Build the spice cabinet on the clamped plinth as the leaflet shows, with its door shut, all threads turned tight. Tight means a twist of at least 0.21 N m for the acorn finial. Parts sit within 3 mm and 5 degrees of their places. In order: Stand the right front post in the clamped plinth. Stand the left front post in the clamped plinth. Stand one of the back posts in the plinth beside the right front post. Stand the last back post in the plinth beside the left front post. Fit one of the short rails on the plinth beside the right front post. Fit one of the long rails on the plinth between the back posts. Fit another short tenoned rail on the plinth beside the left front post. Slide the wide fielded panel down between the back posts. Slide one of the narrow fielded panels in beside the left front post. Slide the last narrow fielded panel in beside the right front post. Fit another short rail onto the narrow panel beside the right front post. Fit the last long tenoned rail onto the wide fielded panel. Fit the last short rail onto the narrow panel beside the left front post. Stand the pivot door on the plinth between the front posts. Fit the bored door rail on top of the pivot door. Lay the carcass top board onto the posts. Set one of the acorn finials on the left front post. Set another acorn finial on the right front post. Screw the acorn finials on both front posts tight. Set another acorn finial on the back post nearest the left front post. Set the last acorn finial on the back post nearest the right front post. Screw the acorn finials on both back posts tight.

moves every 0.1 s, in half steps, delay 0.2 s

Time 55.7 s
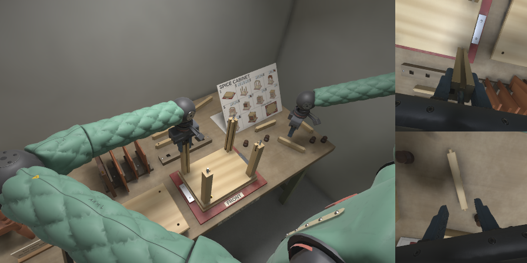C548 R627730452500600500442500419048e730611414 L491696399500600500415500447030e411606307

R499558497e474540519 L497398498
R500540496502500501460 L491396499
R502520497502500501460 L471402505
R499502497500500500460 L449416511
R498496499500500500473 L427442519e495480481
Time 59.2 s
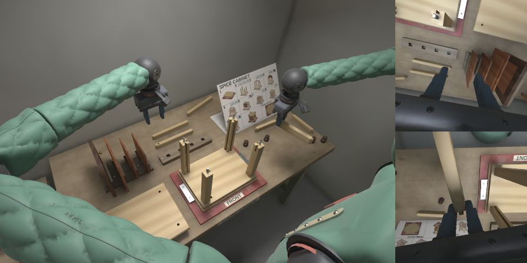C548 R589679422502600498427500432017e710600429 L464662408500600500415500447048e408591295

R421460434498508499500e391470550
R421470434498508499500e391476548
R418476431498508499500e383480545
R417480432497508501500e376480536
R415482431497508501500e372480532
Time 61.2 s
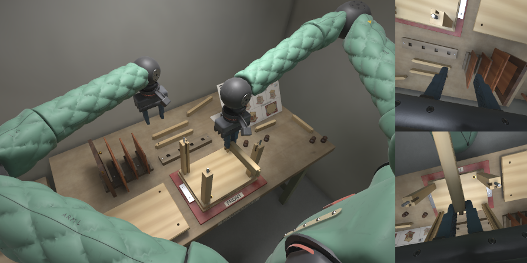C548 R532662377504600495415500447017e633583448 L463662407500600500415500447048e408592295

R506498501
hold
R503498499
hold
hold
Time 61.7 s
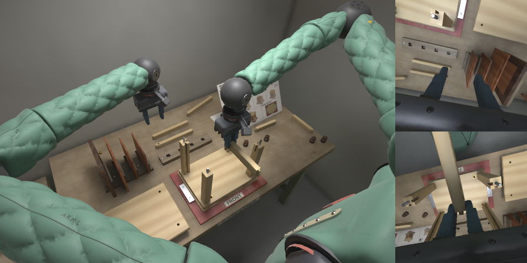C548 R533662377504600495415500447017e634583448 L463662407500600500415500447048e408592295

B503495500
B508488500
B514479501
B518472500
B523465500
B525462500
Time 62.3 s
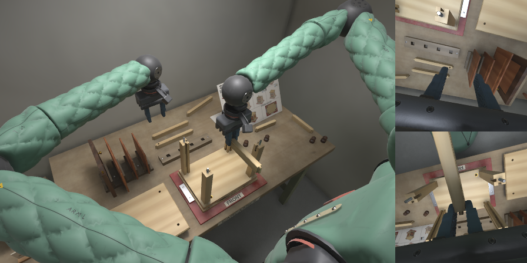C548 R535662384504600495416501446017e639583457 L466662414500600500415500447048e412592305

B527458501
B526459501
B525461500
B522467500
B519472500
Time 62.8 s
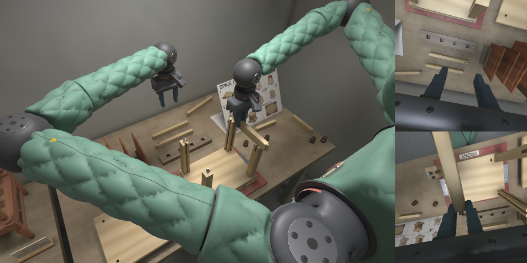C548 R545662405504600494416500446017e646583475 L476662435500600500415500447048e420592322

B514479500
B508487499
hold
hold
hold
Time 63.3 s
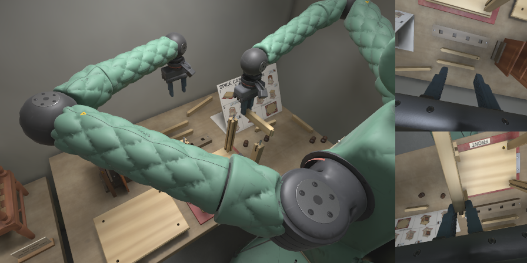C548 R553662420503600494416500446017e653583489 L483662450500600500415500447048e427591336

hold
hold
hold
hold
hold
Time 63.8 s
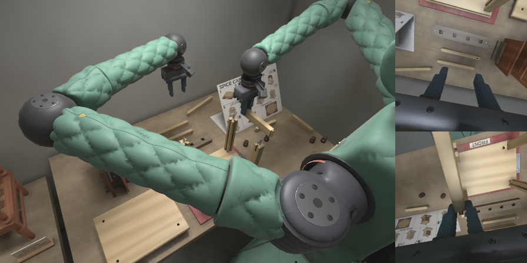C548 R552662419504600495416500446017e653583490 L483662449500600500415500447048e427592337

hold
hold
hold
hold
hold
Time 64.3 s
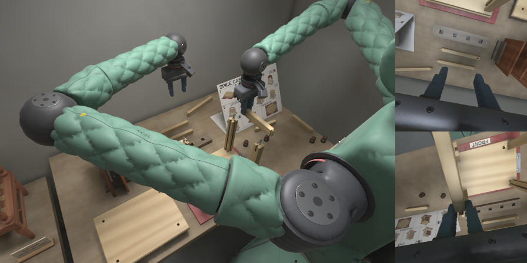C548 R552662419504600495416500446017e653583490 L483662449500600500415500447048e427592336

hold
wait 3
L506496499
R503498499 L507496500
hold
hold
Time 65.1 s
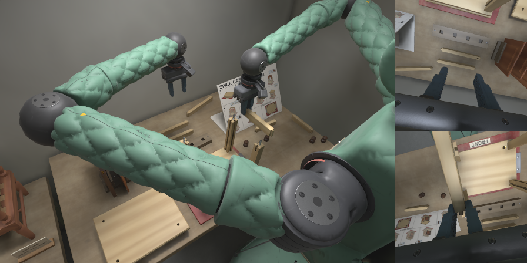C548 R552662419504600495416500446017e653583490 L483662449500600500415500447048e427592336

hold
R503534499
R504570500
R504584500
R503574499e489546507
R504544498
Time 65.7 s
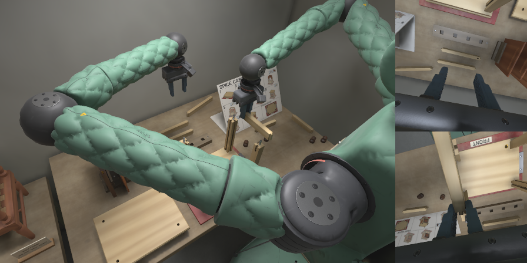C548 R552672419504600495416500446017e652591491 L483662449500600500415500447048e427592337

hold
hold
hold
hold
hold
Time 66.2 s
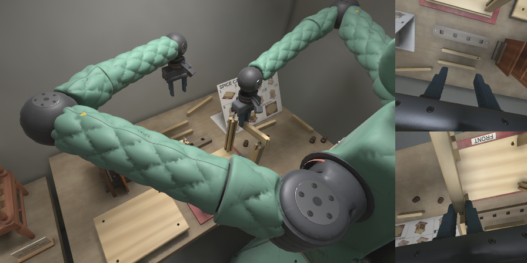C548 R553680419504600494416500447017e651593491 L483662449500600500415500447048e427592336

hold
R503470499
R509446501
R534450517503500502500
R562472536505500503500
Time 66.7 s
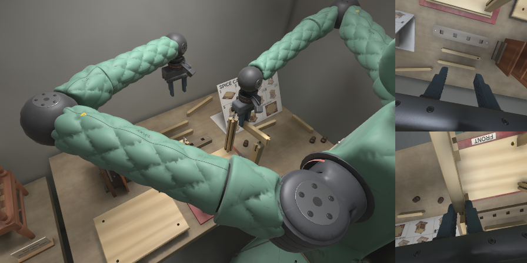C548 R553676420504600495416500446017e652590491 L483662449500600500415500447048e427592336

R580494549507500504500e608504496
R580518549507500504500e605512494
R563552539505500503500
R546582528505502503500
R531602519506500501500
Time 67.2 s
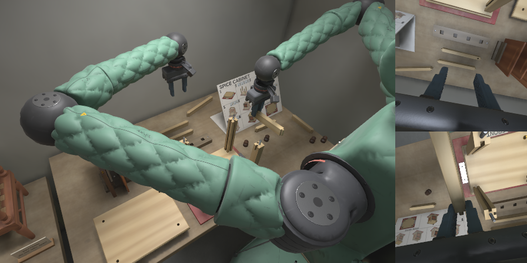C548 R567673429500600499416500446017e674589490 L484662449500600500415500447048e427592337

R519604512506500501500e506560506
R515604507505500503500e500558504
R517606506505500503500e501564503
R519606507505500503500e502568501 Le503510511
R518604509505500503500e501568498
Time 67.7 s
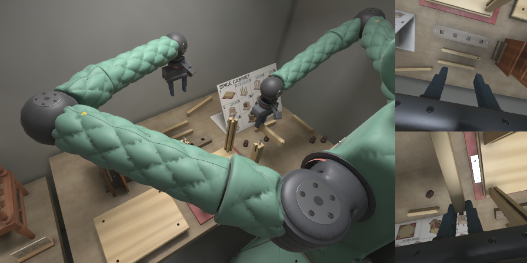C548 R576702435498600504415500447017e681608490 L483662449500600500415500447048e427591337

R517608511505500503500e499566497
R516606508504500505500e500562496
R513594506505500503500e498558496
R511584505503500502500e493552496
R506568501e486542496
